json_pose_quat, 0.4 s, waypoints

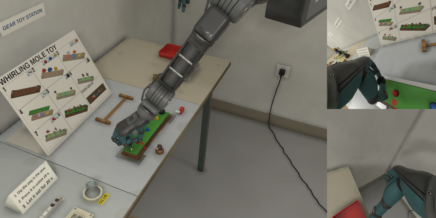R 560 25 200, -1 32 -95, 74 -64 -23, 72, tips 15 -12 123, 16 105 124, 6 44 75, -10 40 66. L 164 791 41, 1 0 -100, -52 -85 -1, 10, tips 18 -29 106, 18 -64 108, 6 -45 62, -10 -43 56. Base. Camera -514 1404 862, 52 -61 -59, -75 -66 1
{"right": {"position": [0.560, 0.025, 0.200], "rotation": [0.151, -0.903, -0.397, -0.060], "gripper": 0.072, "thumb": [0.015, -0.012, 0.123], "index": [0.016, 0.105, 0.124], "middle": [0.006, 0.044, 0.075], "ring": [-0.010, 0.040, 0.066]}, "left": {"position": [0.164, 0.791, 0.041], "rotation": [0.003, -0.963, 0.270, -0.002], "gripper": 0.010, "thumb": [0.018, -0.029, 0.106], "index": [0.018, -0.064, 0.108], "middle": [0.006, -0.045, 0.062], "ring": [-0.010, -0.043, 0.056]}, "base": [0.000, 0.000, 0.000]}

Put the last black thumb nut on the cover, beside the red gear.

{"right": {"index": [0.016, 0.106, 0.124]}, "left": {"position": [0.161, 0.788, 0.037], "rotation": [-0.002, -0.964, 0.266, -0.003], "gripper": 0.000, "thumb": [0.018, -0.033, 0.104], "index": [0.019, -0.057, 0.105]}}
